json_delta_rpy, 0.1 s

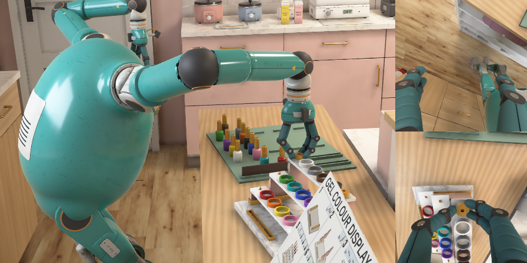R 394 -491 148, 1 0 -100, 99 -12 1, 15, tips 0 -16 145, 12 15 146, -12 16 146. L 265 349 218, 0 0 -100, 0 -100 0, 126, tips 0 75 145, 12 -74 147, -12 -74 147. Base. Camera -430 -1718 750, 38 86 -34, 91 -42 -4

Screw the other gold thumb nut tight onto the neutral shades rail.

{"right": {"position": {"x": 0.3, "y": 0.0, "z": -0.3}, "rotation": {"roll": 0.0, "pitch": 0.0, "yaw": -7.5}, "grip": 0.00}}
